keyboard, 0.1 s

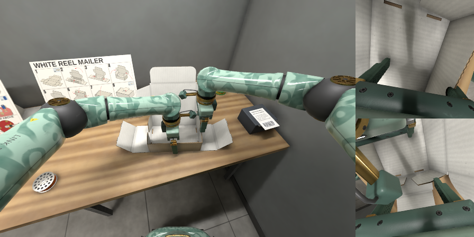R 102 477 388, 0 100 -2, -3 2 100, 85. L -13 549 337, 7 99 -7, 4 -8 -100, 109. Base. Head 0 50. Camera 568, 0 76 64, 100 0 0

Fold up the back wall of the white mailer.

R> f3 s5 i1 x1
